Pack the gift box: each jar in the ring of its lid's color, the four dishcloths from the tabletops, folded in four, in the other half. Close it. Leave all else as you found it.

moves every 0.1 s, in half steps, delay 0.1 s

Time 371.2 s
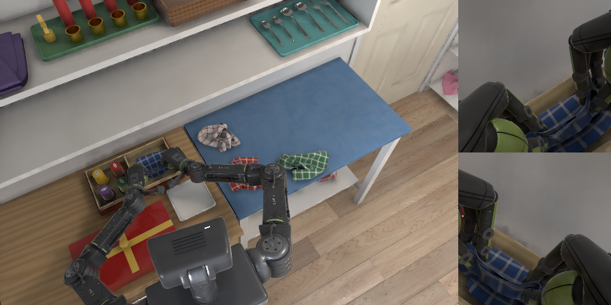C557 R419835456454585527447450569000t516537626i522551626m504549626r488547622l472549609e527789409 L397835445503585553529550418000t515463625i523450625m504451626r487453622l472451609e368804331

hold
R500498498
hold
hold
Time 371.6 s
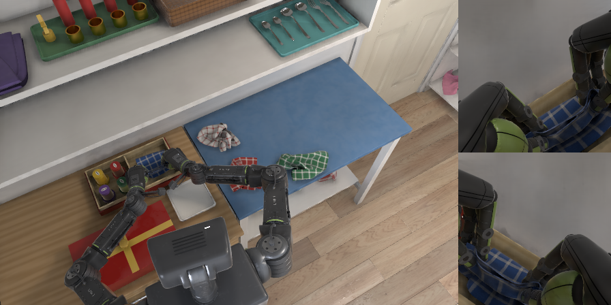C557 R419835456453584529448448567000t516537626i522551626m504549626r488547622l472549609e528791409 L398835444501583555528553420000t515463625i523450625m504451626r487453622l472451609e368805330

Rt501517494i498492497m500495498r499502500l500502500 Lt501484494i497507497m500503498r500498500l500498500
Rt500507497i499501499m500504499r499508500l500506500 Lt500494497i499498500m500495499r500492500l499492501
Rt500495498i499512501m500512500r499518500l499515501 Lt500506499i500487501m500489499r499483500l499486501
Rt500491499i500516501m500516500r500515500l499517501 Lt500510499i500487500m500484500r500486500l500485500
Rt500488499i500517499m500514499r501508499l500512500 Lt501511500i499482499m500486501r501492499
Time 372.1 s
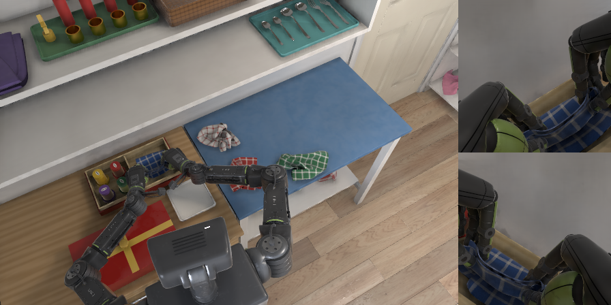C557 R419835456453584529448448567005t515536624i521555627m504556626r487558622l472558610e528791409 L398835444501583555528553420005t515464624i522445627m504444625r487442622l471441610e368805330

Rt500492500i500509498m500508499r501506500l501506499 Lt500507500i499490499m500492500r501494500l501494499
Rt500497500i500503499l501504499 Lt500502500m500497500r500495500l501495500
Ri500499500
Rt500501500 Li500501500
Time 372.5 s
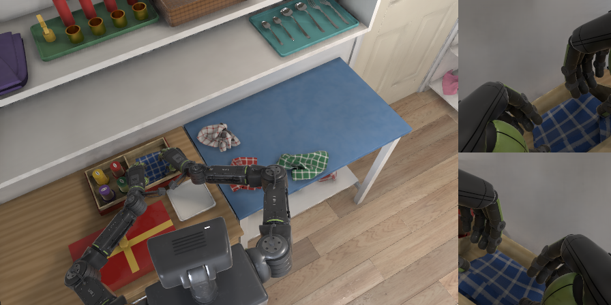C557 R419835456453584529448448567027t515526624i521568625m504567625r488566622l473568609e528791409 L398835444501583555528553420025t515473624i521433625m504433625r488433622l472432609e368805330

Rt500501500
hold
hold
hold
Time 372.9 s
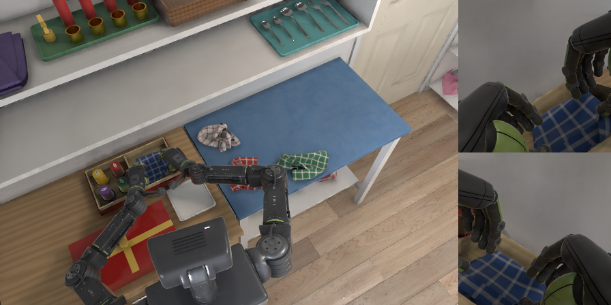C557 R419835456453584529448448567025t515527624i521567625m504567625r488567622l473570609e528791409 L398835444501583555528553420025t515473624i521433625m504433625r488432622l473431610e368805330

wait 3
R508486494495500497500 L498486489495500497500
R513476489487500493500 L498476481487500493500e479466503
R516466485483500492500 L502466476483500492500
R515464481483500492500 L503464476483500492500
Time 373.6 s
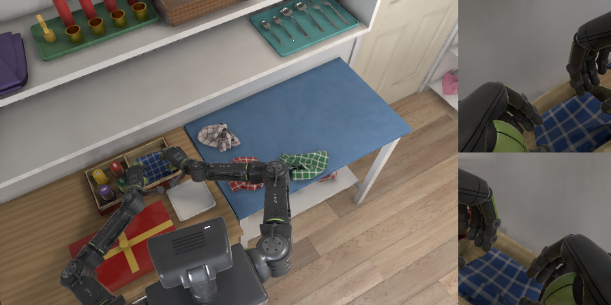C557 R421832454456587524446453570025t515527624i521566625m504567625r488567622l473570609e529787410 L398832442504586550530547417025t515473624i521433625m504433625r487432622l473431610e366802330

R513460480486500491500 L507460479485500492500
R511460480488500491500 L507460479485500492500
R508460481487500493500 L509460479487502495500
R508460481487500493500 L508460481487500495500
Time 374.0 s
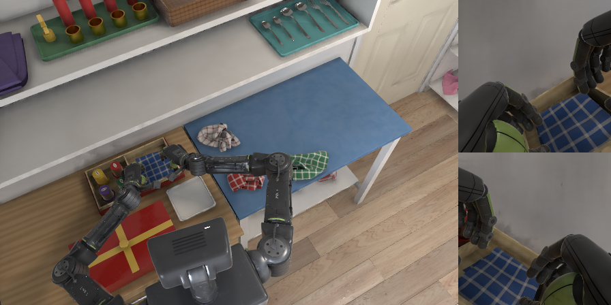C557 R424824450461591514444464575025t515527624i521566625m504567625r488567622l473570609e531776412 L399824437509591541532536412025t515473624i521433625m504433625r487432622l473431610e362795330

R508462481489500493500e501456502 L508460483489500493500
R509460479491498494500e501456502 L508460481491500494500
R508460481493500496500e504462499 L508460481493500496500e497488503
R508460481493500496500 L508462481492500498500e494474507
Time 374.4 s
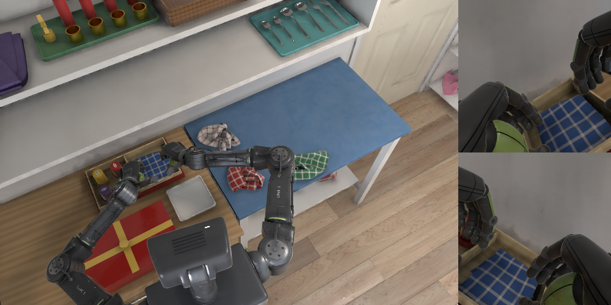C557 R426816447465593507443472577025t515527624i521566625m504567625r488567622l473570609e532767412 L401816433513593534534528410025t515473624i521434625m504433625r487432622l473431610e361789331

R508460483493500496500 L508460483493500496500
R508462483495500497500 L506462485493500496500
R508468485495500497500 L507468487
R505478489 L507476489496500499500
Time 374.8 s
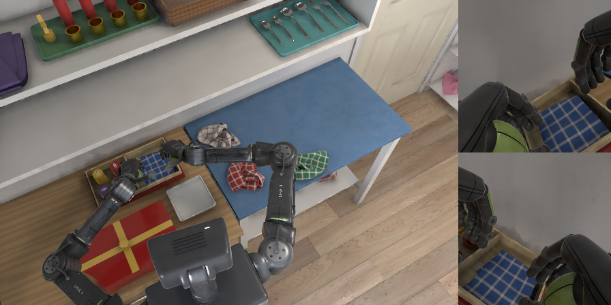C557 R428808443467594503443477579025t515527624i521566625m504567625r488567622l473570609e533760412 L403808430516594529534522409025t515473624i521433625m504433625r487432622l473431610e359784332

R501488494
R501494496 L500494498
hold
R500498498
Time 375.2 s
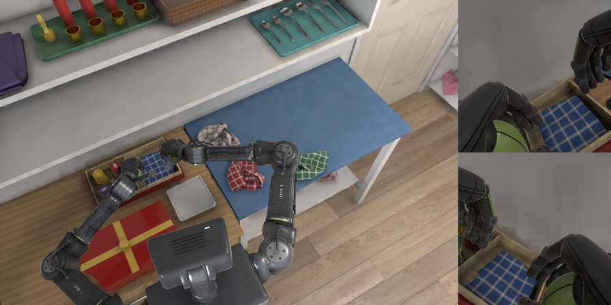C557 R428806442468595502442479579025t515527624i521566625m504567625r488567622l473570609e534759412 L403806429516595528535521408025t515473624i521433625m504433625r487432622l473431610e359782333

R498500500500500498500t500504500i500495500m500496500r500495500l500495500 L499496496t500506500i500494500m500494500r500494500l500494500
R490506506501502496500 L495492485499502504500t500510500i500490500m500490500r500490500l500490500
R480514514502504492500t500504500i500494500m500496500r500495500l500495500 L490488471496502509500
R470524522503506488500t500504500i500494500m500496500r500495500l500495500 L485484458493502513500
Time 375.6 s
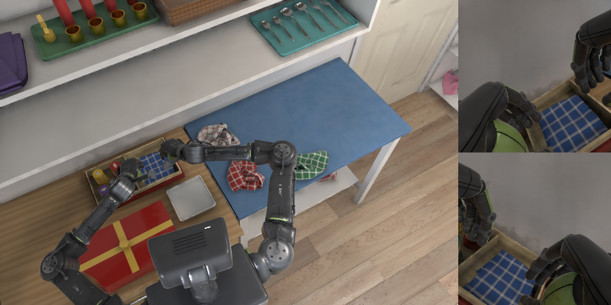C557 R427807444469595502443480579018t515530624i521562626m504564625r488563622l472565609e532759412 L403805427514595527533521408038t515480624i521427625m504426625r487425622l472423610e359782332

R465528525503506486500i500495500m500496500r500495500l500495500 L481480450492500515500
R463530526505506487500t500504500i500496500m500496500l500495500 L480478446492500517500
R465530527505508487500t500504500m500495500 L480478446492502517500
R467534527506508485500t500504500e429504496 L479478448492504517500
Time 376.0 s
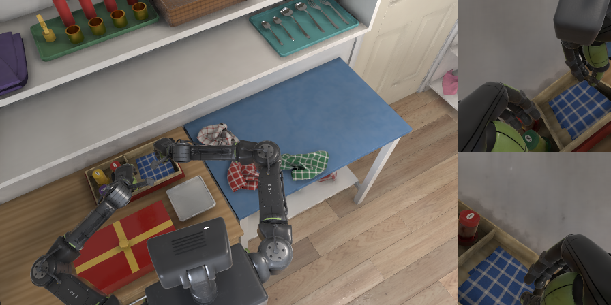C557 R419814450479598506444483581009t515534624i521557626m504559625r488558622l472560609e520760413 L398802416503598521531519407045t515483624i521424625m504423625r487422622l472421610e355778328

R469536526503508486500t500503499i500497499m500499500 L479476448492504515500
R472540524502508490500t500501500i500500499m500499500 L477476449493504511500e479474466
R474546523502506492500 L476476451497506503500
R477548521501504494500i500502500 L476478451500508500500
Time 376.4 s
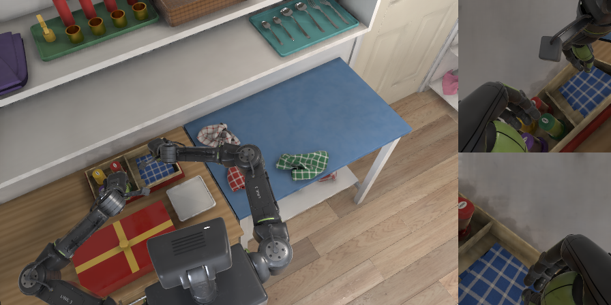C557 R413823456489599508448487584004t516537624i521555625m504557625r488557622l472559609e506762411 L393797405495598517526518405045t515483624i521424625m504423625r487422622l472421610e351773321

R479550518501504494500i500501501 L476478453500508500500
R484546515501506496500 L479478458498506501500
R487538513501504496500 L481480465498504500500
R491528510500504498500 L487486475500504500500
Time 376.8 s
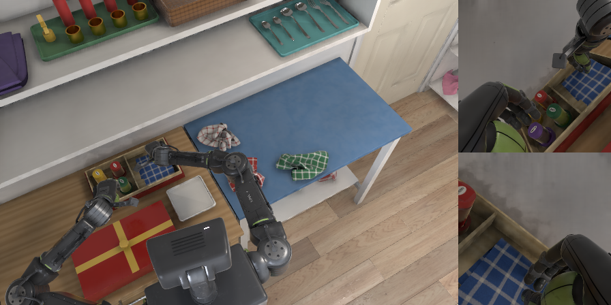C557 R409833459493599509450489586005t515537624i521557626m504556625r488557622l472559609e496769409 L388793397496598517522518404045t515483624i521424625m504423625r487422622l472421610e346771310

R494520507500502498500 L492490482
R499510504 L498492489500502500500
hold
hold
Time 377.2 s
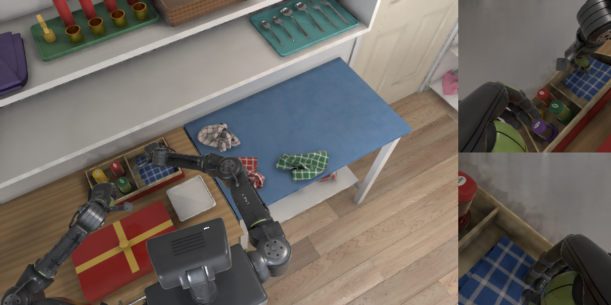C557 R407838461495600509451490587005t515537624i521556626m504556625r488557622l472559609e491773407 L386791393497598517519518404045t515483624i521424625m504423625r487422622l472421610e345770305

hold
hold
R502496499
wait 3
R504500499
R504504499
R502508499
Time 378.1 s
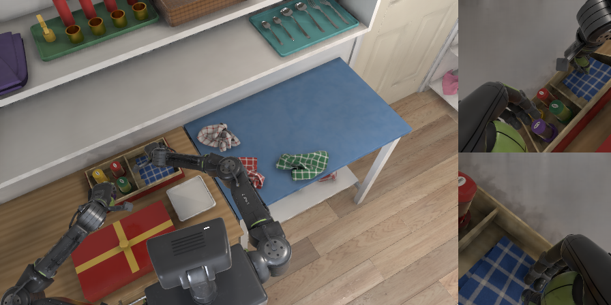C557 R407838461495599509451490586005t515537624i521556626m504556625r488557622l472559609e491773407 L386791393497598517520518404045t515483624i521424625m504423625r487422622l472421610e345770305

R502510499 L502498499
R502510499
R504510499
R502508499
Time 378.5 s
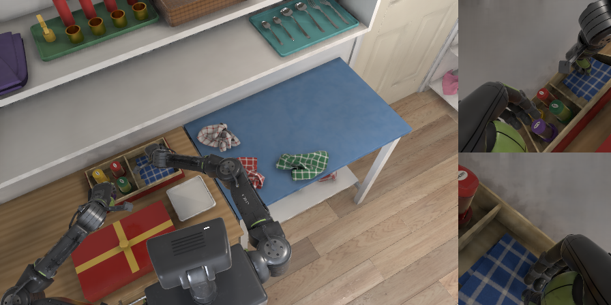C557 R407840461495599509451490586005t515537624i521556626m504556625r488557622l472559609e491775407 L386791393497598517520518404045t515483624i521424625m504423625r487422622l472421610e345770305

R502508499
R502508499
R502510499
R502510499
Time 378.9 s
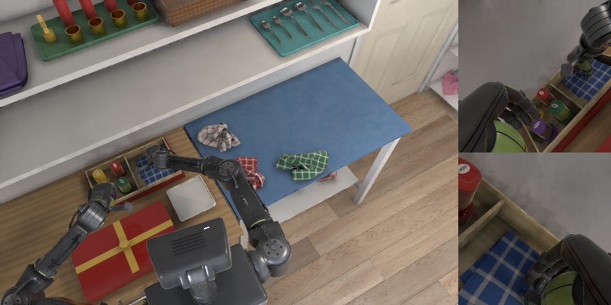C557 R407843461495599509451490586005t515537624i521556626m504556625r488557622l472559609e490776406 L386791393497598517520518404045t515483624i521424625m504423625r487422622l472421610e345770305

R502510499
R502498499
hold
hold
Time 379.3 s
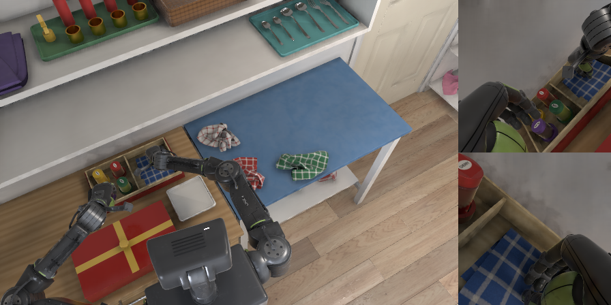C557 R407843461495599509451490586004t515537624i521556626m504556625r488557622l472559609e490777406 L386791393497598517520518404045t515483624i521424625m504423625r487422622l472421610e345770305

hold
hold
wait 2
R501498502t500500501
R501498506
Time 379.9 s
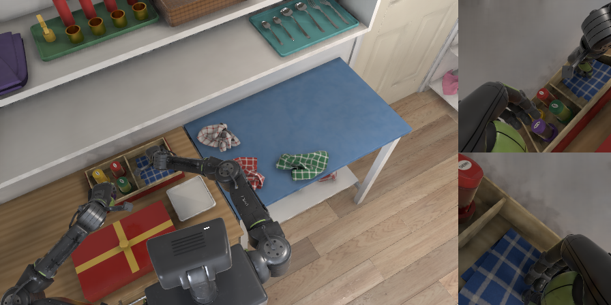C557 R407844461495599509451490586004t515537624i521556626m504556625r488557622l472559609e490777406 L386791393497598517520518404045t515483624i521424625m504423625r487422622l472421610e345770305

R498498508
R496500507t500501500
R496498507
R498498508t500501499
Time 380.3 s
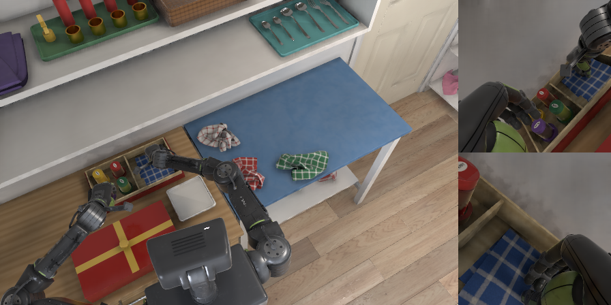C557 R406843463495600509451490586005t515537625i521556626m504556625r488557622l472559609e488778405 L386791393497598517520518404045t515483624i521424625m504423625r487422622l472421610e345770305

R498498508
R498498508t500501499
R498496510
R498496508
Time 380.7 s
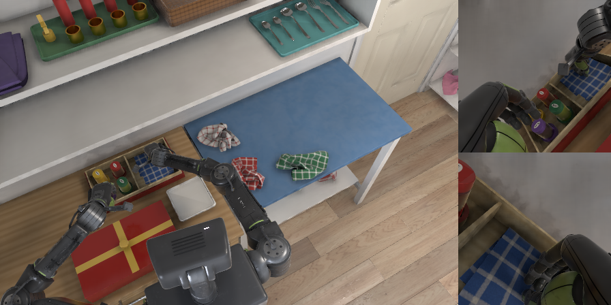C557 R405843465495600509451490586004t515538624i521556626m504556625r488557622l472559609e485778404 L386791393497598517520518404045t515483624i521424625m504423625r487422622l472421610e345770305

R497498505
R496498507t500499500
R499498506501502502500
hold
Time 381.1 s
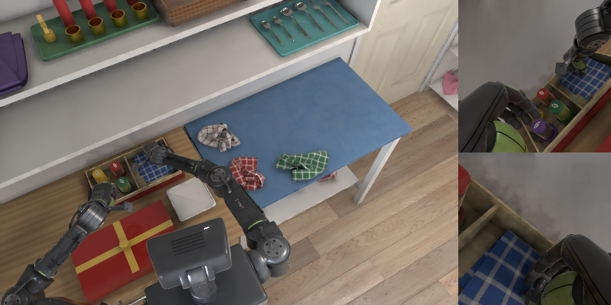C557 R404843467495599509451490586004t515538624i521556626m504556625r488557622l472559609e482780402 L386791393497598517520518404045t515483624i521424625m504423625r487422622l472421610e345770305

hold
hold
R505480497t500489500i500510499m500510500r500509500l500508500
R505462497500498500500t500475500i500517500m500520500r500519500l500516501
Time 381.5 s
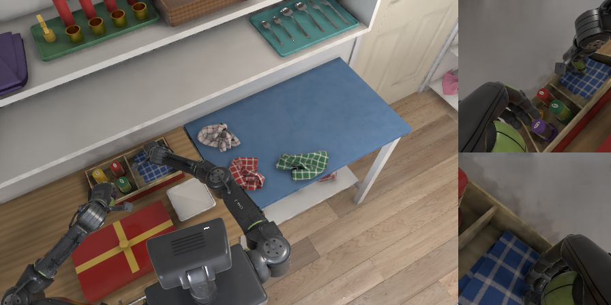C557 R404843467494599509452489587004t515537624i521556626m504556625r488557622l472559609e482780401 L386791393497598517520518404045t515483624i521424625m504423625r487422622l472421610e345770305

R508452492t500479500i500519500
R514448483499500498500t500488500m500512500l500512500
R520448476t500498500r500505500l500507499
R523450472t500501500
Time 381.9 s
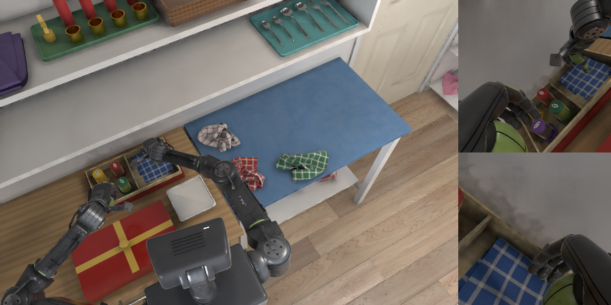C557 R405835466495599509451490587045t515516624i521575626m504575625r488575622l472575610e487774405 L386791393497598517520518404045t515483624i521424625m504423625r487422622l472421610e345770305

R525456471498500500500e537462517
R523456470e534464514
R523454470
R523456470497498497500
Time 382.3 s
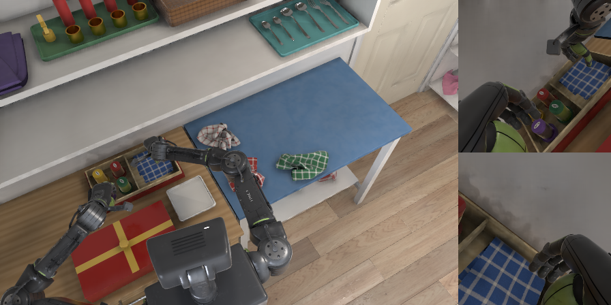C557 R409825460495600509451490587045t515517624i521577625m504577625r488578622l472579609e496766409 L386791393497598517520518404045t515483624i521424625m504423625r487422622l472421610e345770305

R523456472
R520462474
R517468479498500500500
R514476485
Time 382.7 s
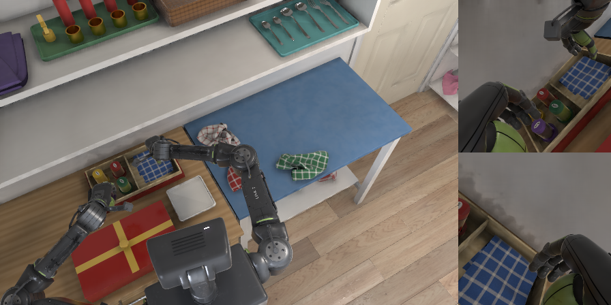C557 R414817454496600507450492586045t515517624i521577625m504577625r488578622l472579609e502761411 L386791393497598517520518404045t515483624i521424625m504423625r487422622l472421610e345770305

hold
hold
R502498499
hold
